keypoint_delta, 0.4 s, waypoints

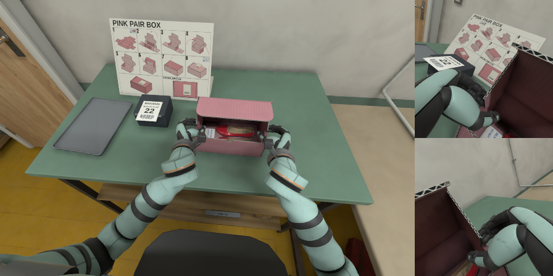R 179 445 349, -43 41 81, 88 0 47, 24, tips 13 19 104, 17 57 105, 4 55 106. L -30 443 374, 60 40 69, 75 0 -66, 22, tips 13 -22 104, 15 -58 105, 2 -56 105. Base. Head 6 50. Camera 1408, -1 81 59, 100 1 0

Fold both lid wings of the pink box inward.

R500500500504500502496500498t500502500i500501500m500501499 L500500500504500497497500503t500500500i503500501m501500500 B500500500
